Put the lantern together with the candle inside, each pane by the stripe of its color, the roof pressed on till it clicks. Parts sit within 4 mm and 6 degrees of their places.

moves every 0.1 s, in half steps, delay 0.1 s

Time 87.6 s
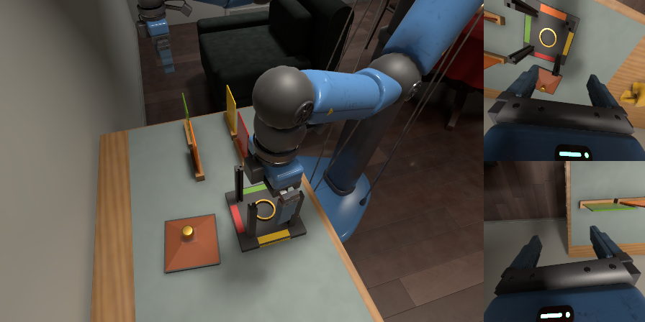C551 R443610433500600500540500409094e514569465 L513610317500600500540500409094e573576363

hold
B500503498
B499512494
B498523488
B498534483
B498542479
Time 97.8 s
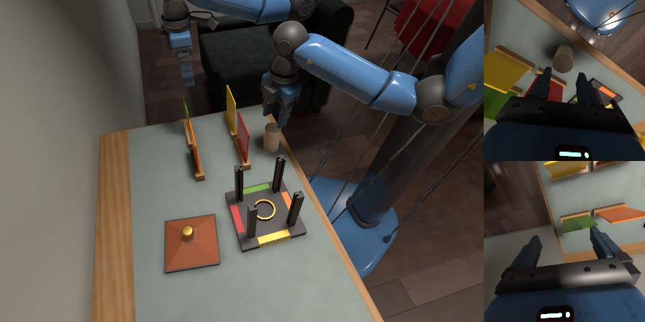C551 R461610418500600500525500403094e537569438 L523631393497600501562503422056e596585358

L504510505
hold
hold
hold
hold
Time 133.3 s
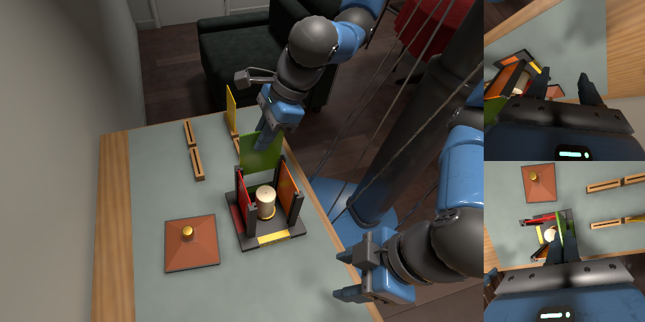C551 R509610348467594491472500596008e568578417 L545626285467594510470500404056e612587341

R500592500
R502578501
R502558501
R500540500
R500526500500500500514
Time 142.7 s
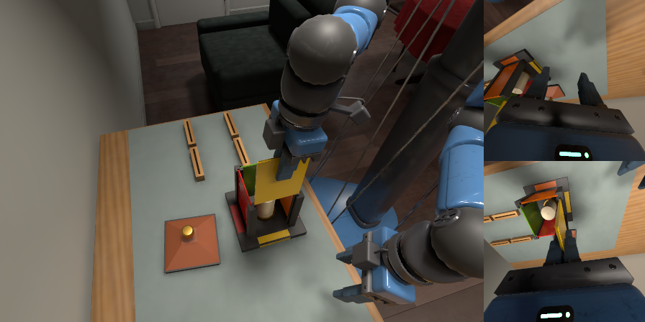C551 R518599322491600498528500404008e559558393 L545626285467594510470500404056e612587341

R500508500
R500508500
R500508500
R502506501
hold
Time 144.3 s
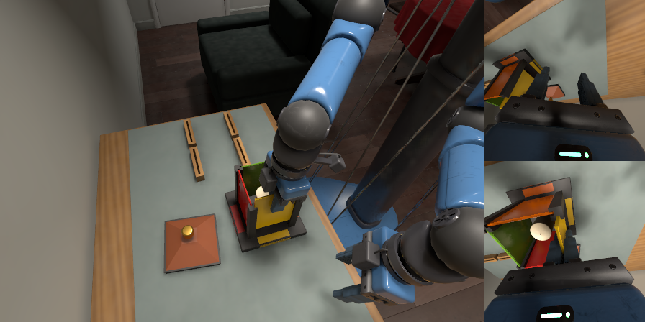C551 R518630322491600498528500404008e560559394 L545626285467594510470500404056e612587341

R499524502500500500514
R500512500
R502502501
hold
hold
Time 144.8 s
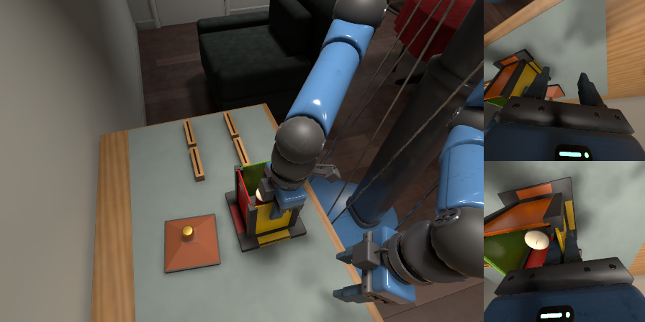C551 R518636322491600498528500404017e559557392 L545626285467594510470500404056e612587341

hold
hold
hold
R500484500
R500466500 L497500500
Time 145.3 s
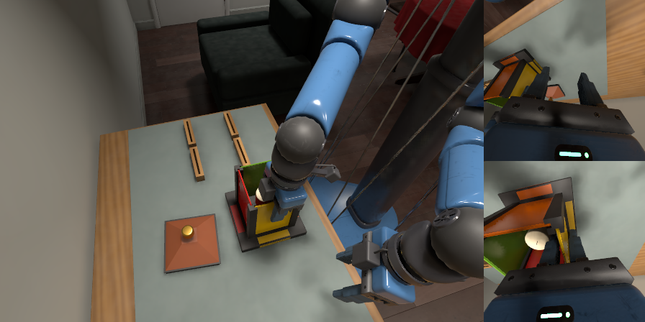C551 R518636322491600498528500404022e559558392 L545626285467594510470500404056e612587341

R500442500 L485502504
R498424503 L467504506
R491420513 L440508511
R480428528 L416510518
R464450550 L401512525
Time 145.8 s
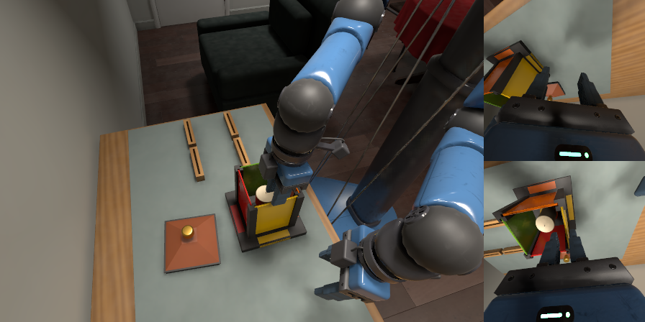C551 R517618324491600497528500404022e560561395 L535628287467594510470500404056e609587339

R450470567 L399512528
R443492580 L399514531
R441506583 L401514535
R441516583 L403512536
R442522581 L403512539
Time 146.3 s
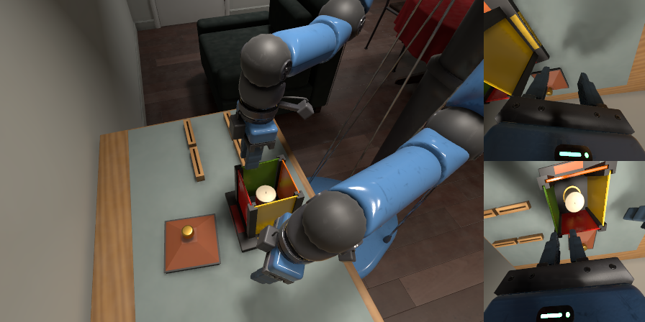C551 R502613343491600497528500404022e556567406 L507632295468594510470500404056e594584333

R444526578 L405514543
R444530578 L406516546
R444532578 L409514548
R445534577 L412514551
R452530567500500500500 L424512549
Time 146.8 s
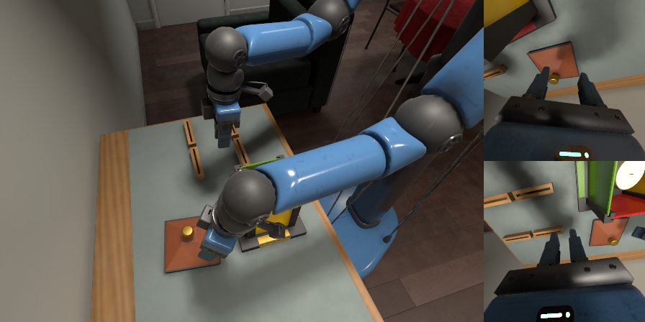C551 R486621365491600497528500404022e552572418 L481636307468594510470500404056e576576331

R462526557 L439510545500502500500
R473518537 L458506531
R485510521 L477504518
R494502508 L493500507
L499500502
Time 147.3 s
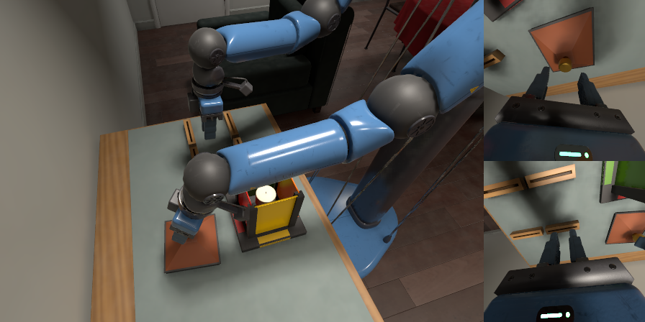C551 R478627376492600497528500404022e549572423 L468639316468594510470500405056e563568332

hold
hold
L500512500
L502526501
L500536500
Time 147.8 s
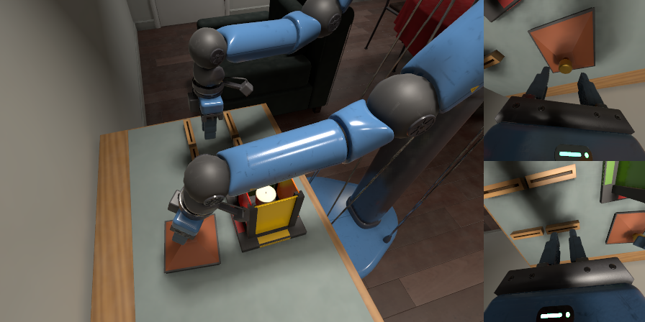C551 R478627376491600498528500404022e549572423 L468641316468594510470500405056e562567332

L500538500
L501532498
L501522498
L502510501
hold
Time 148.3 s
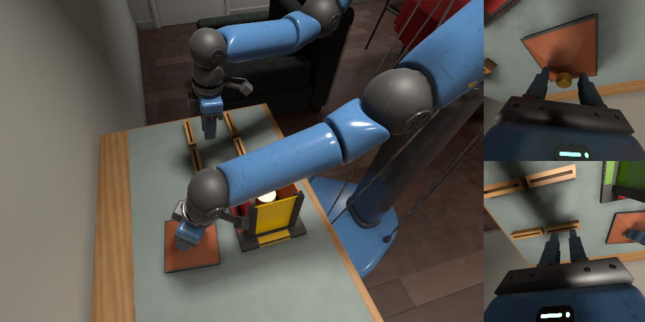C551 R478627376491600498528500404022e549572423 L468649315468594510470500405056e559564331

hold
L500500500500500500460
L500500500500500500460
L500498500500500500460
L500498500500500500460
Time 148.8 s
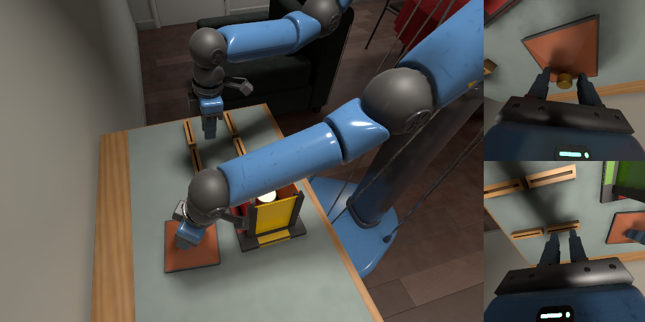C551 R478627376491600498528500404022e549572423 L468649316468594510470500405045e558564331

L500500500500500500462
hold
hold
hold
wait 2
L500482500
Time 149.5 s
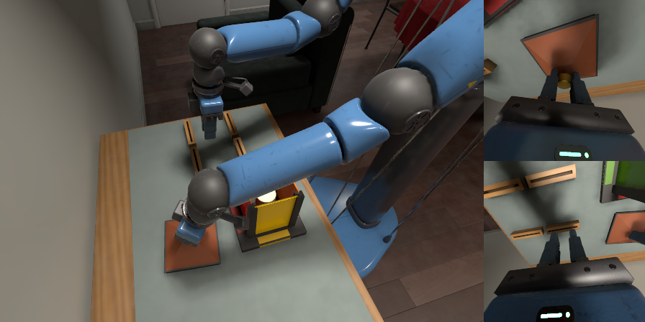C551 R478627376491600498528500404022e549572423 L468649316468594510470500405027e558564331

L500462500
L502432501499498502500
L506406502499496502500
L512394504500496500500
L515392506500496500500
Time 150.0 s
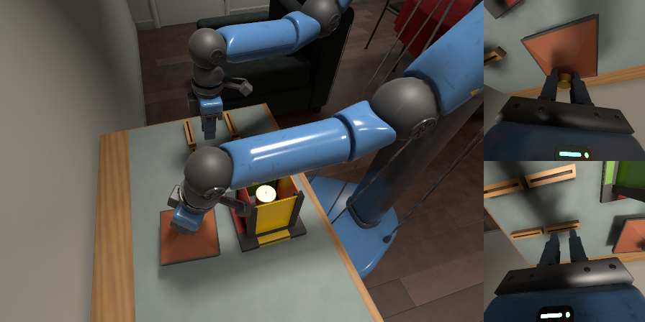C551 R478627376491600498528500404022e549572423 L469633316467594509471499404027e564569333

L523394512500496500500
L534400514500496500500
L551414522500496500500
L568430529500494500500
L585454536
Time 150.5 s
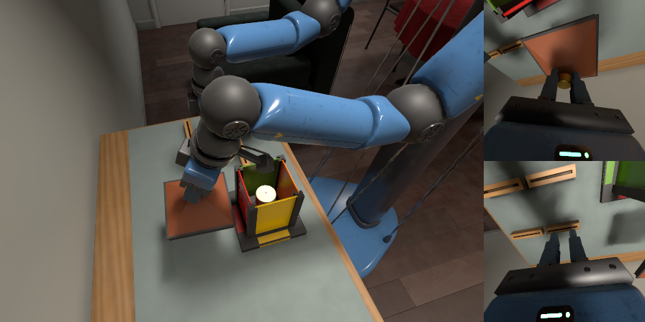C551 R478627376491600498528500404022e549572423 L479607320467594507475499403027e571574335

L596478541503496500500
L600502542503496500500
L597516540500496500500
L587520537500496500500
L571516531501496498500
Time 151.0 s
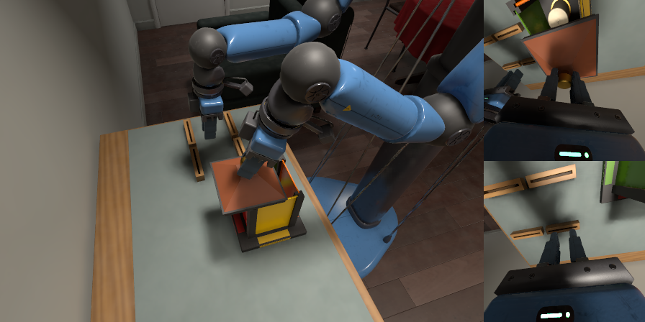C551 R478627376491600498528500404022e549572423 L504605331466594506480499402027e592584342

L549512520
L529510511
L513506506500500500500
L503500502
hold
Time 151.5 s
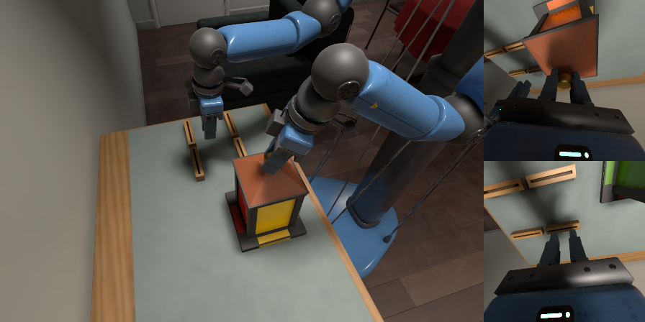C551 R478627376491600498528500404022e549572423 L514607335466594506481500402027e604587346

hold
hold
L502502501
L500506500
L500506500
L500506500
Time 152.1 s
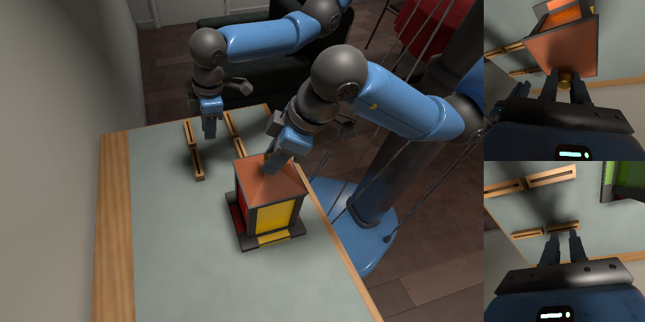C551 R478627376491600498528500404022e549572423 L514608335467594506481500402027e604587346

L502508501
L502508501
L502506501
L503504500
hold
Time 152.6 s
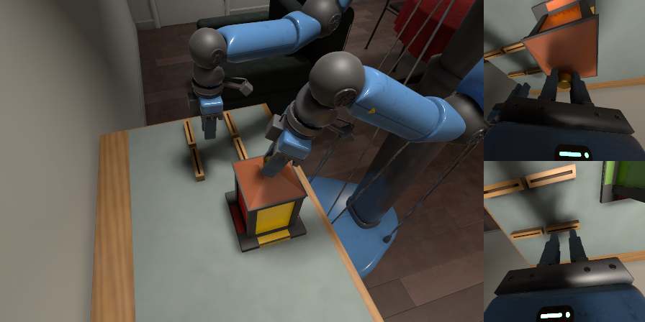C551 R478627376491600498528500404022e549572423 L514611335466594506481500402027e605587346

L500500500
hold
hold
hold
L500500500
L500504500
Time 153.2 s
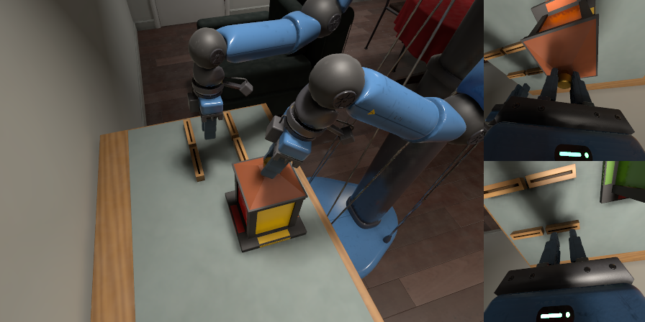C551 R478627376491600498528500404022e549572423 L514611335467594506481500402027e606587346

L502508501
L502512501
L502516501
L502522501
L503526500
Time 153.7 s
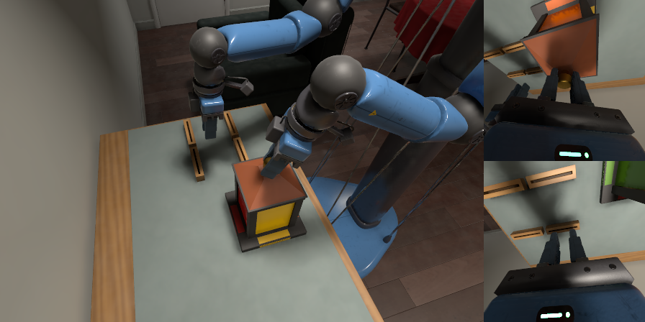C551 R479627376491600497528500404022e549572423 L514611335465593506481500402027e606587346

L503530500
L500534500
R497502498 L502538501
L502540501
L494502498500500500500
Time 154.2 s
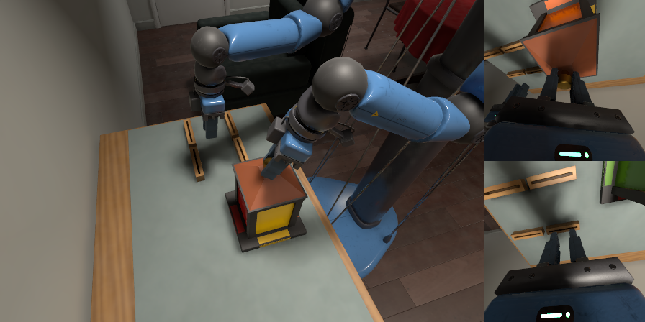C551 R479626376491600497528500404022e549572423 L514612335464593506481499402027e607587346

L498502499501500496500
hold
hold
hold
hold
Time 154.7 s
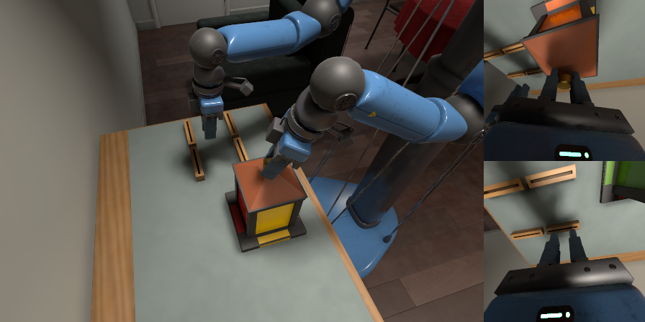C551 R478627376491600497528500404022e549573423 L514612335466594506481500402027e606587346

L500496500500500497500
L502492501
hold
hold
hold
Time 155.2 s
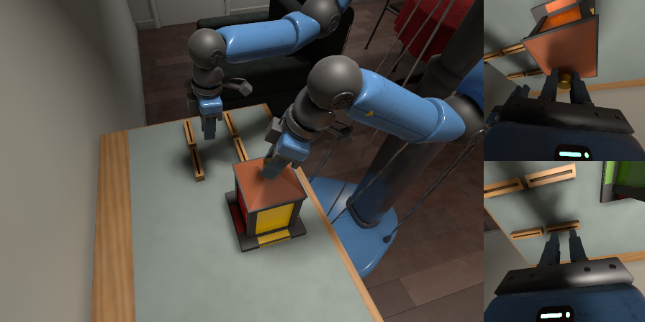C551 R478627376491600498528500404022e549573423 L514612335467594506481500402027e606587346

L503496502500500500500
hold
hold
hold
L502498501
hold
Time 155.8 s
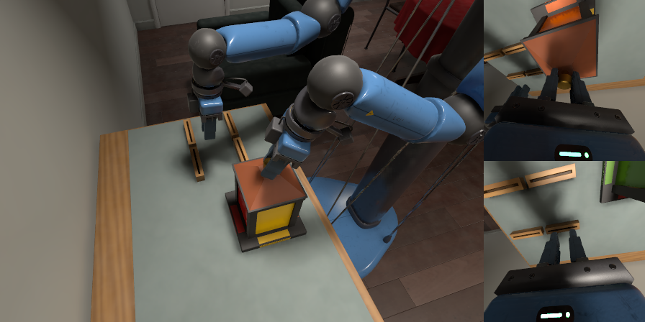C551 R478627376491600498528500404022e549572423 L514612335467594506481500402027e606587346

hold
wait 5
L500500500500500500521
hold
hold
hold
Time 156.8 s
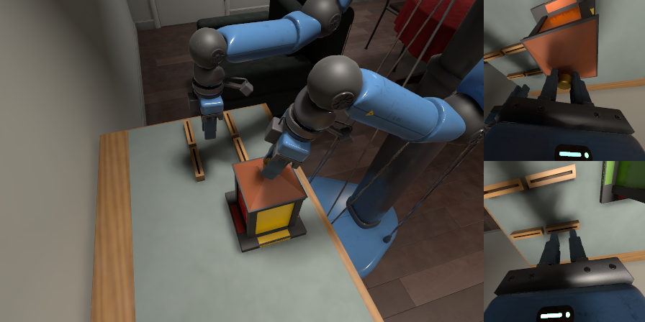C551 R478627376491600498528500404022e549572423 L514612335467594506481500402027e605587346

hold
hold
L502496501
L502482501
L503462500500500503500
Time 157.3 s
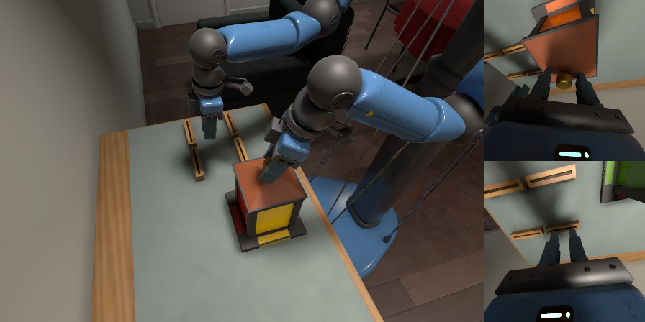C551 R478627376491600498528500404022e549572423 L514612335467594506481500402048e605587346

L513442499503500507500
L527426500502500511500
L538428498502500514500
L541438497503500517500
L533454499502500514500
